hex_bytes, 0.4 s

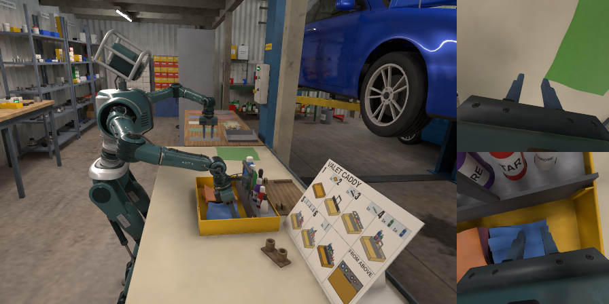R 42 558 941, 34 94 6, 16 0 -99, 32. L -109 446 1655, -1 100 -1, 99 1 17, 36. Base. Camera 588, 1 31 95, 100 -4 0

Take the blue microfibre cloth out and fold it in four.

7EF7FF82D800800800B66800800800800800800AB9800800800
